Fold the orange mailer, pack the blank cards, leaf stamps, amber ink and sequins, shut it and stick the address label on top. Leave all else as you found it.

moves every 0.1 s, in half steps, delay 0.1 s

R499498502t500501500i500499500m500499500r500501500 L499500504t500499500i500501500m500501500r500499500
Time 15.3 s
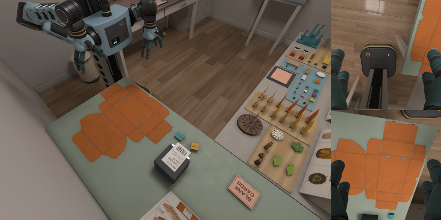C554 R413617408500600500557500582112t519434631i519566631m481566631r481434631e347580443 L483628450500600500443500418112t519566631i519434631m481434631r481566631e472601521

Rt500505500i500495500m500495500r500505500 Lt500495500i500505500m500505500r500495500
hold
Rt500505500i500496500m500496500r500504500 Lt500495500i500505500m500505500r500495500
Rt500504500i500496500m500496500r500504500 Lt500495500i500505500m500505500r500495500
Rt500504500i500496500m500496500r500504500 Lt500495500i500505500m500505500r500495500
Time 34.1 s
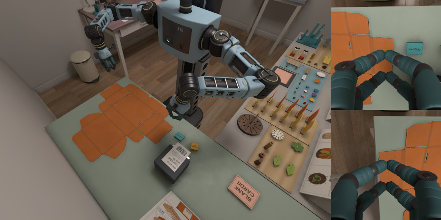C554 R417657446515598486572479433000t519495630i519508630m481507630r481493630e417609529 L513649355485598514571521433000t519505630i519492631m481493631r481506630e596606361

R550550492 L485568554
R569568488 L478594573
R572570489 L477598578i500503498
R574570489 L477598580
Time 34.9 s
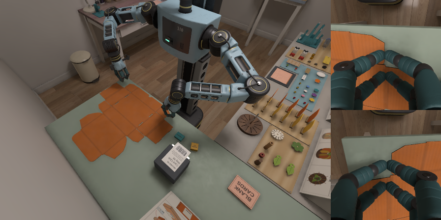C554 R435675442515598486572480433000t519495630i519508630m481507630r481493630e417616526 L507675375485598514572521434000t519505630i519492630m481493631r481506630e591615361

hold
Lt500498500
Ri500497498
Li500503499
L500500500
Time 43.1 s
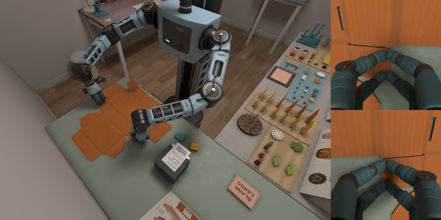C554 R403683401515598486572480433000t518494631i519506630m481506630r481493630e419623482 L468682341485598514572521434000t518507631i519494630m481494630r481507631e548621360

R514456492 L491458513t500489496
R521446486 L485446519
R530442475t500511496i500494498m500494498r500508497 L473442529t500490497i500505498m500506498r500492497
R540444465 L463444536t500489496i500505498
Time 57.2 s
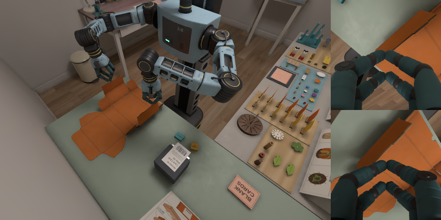C554 R427644410520598492598480499000t518495631i519508631m481506630r481493631e414609489 L486643374501600502400501498000t518505630i519492630m481493630r481506630e558605355

R552598428499560484500 L506574607504550501500e473530508
R550602427499560484500i500497499 L506580605502550501500
R550602429497560484500 L505580603502550499500
R550602429497560484500 L506582605504550499500
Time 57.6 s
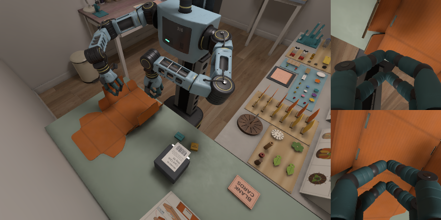C554 R436660397526595484588470464000t518495630i519508630m481507630r481493631e418617482 L487655392502600503405501530000t518505630i519492630m481493630r481506630e553610356

R546592437498554486500 L506580605504550499500
R532560459498536492500 L506580605504550501500
R515528481 L506572592502544501500
R503506497498504501500 L503546562502528501500
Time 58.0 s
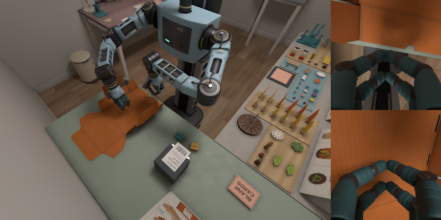C554 R444676385528593476569463438000t518495630i519508630m481507631r481494631e423625475 L488670411504600503418501558000t518505630i519492630m481493630r481506630e545618360

L502520529501514502500
hold
hold
hold
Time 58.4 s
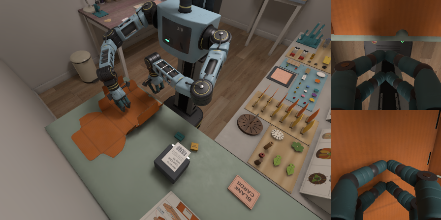C554 R444677385528593475568462437000t518495630i519508630m481507631r481494631e423626475 L488676418504600503427500568000t518505630i519492630m481493630r481506630e540621363

hold
R499512504 L498518501
R496526507500502500500 L496538501
R496532507 L493542498
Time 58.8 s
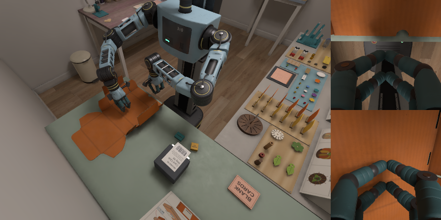C554 R444678385528593474568462437000t518495630i519508630m481507631r481494631e423626475 L488676418503600503427500568000t518505630i519492630m481493630r481506630e541621363

R500528506 L493532496
R501522504 L491518492500502500500
R502518501 L490508488
Rt500504499i500494498m500494497r500504498 L487500485
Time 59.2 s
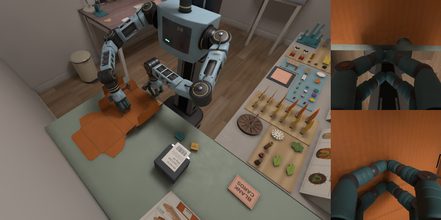C554 R443682386527593474567462437000t518495630i519508630m481507631r481495630e424628476 L486683417504600504427500568000t518505630i519492630m481493630r481506630e541624364

Rt500505498i500490496m500490495r500506497 L487498485
L490492488t500495498i500508497m500508497r500492497
Ri500489496 L493486490t500494498i500509496m500509497
R504512501 L493476492i500510496r500491497
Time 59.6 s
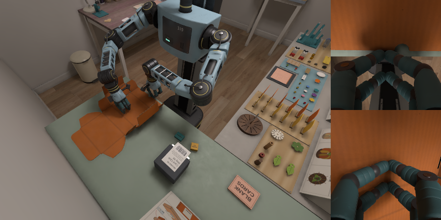C554 R443683386527593474567462437000t518498629i519509631m481508631r481497629e424628476 L485683416504600504427500569000t518505630i519491631m481493630r481506630e540623364

Rt501504499 L491470492t500495498
Ri500488495r500506498 L488460489r500491496
L483454484t500495498i500511495
L481452478
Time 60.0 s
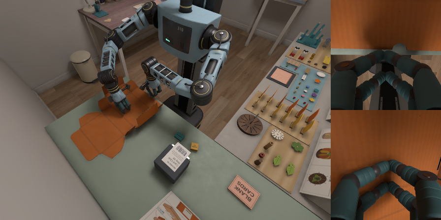C554 R443683385527592474567462437000t518499629i519509631m481508631r481497628e424628476 L484678414504600504427500568000t518503630i519492631m481494630r481506631e540621363

L478456475t500494498i500511496m500509496
L475462470
L472470469
L473480471
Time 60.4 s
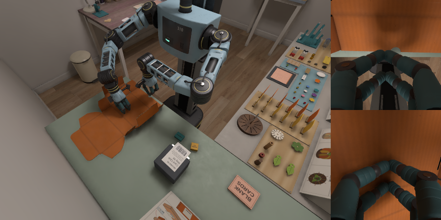C554 R443683385528592474567462437000t518499629i519509631m481508631r481497628e424628476 L480670410504600504427500569000t518504631i519492631m481494631r481506631e539617362

L476486474t500497498i500506497m500504498r500496498
L482492480t500498499i500505498m500503499r500497499
L490496488499500502500i500504498
L508500506494500508500
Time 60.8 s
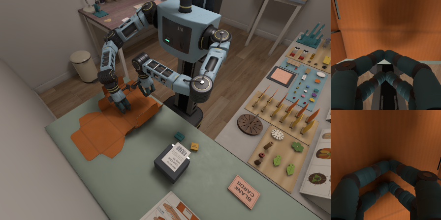C554 R443683385528592474567462436000t518499629i519509631m481508631r481497628e424628476 L475667405504600504427500569000t518504631i519492631m481494631r481506631e538615363

L524504526486500515500m500503498r500496498
L538510539477500519500
L541512542474500524500t500498499
L528508523472500527500
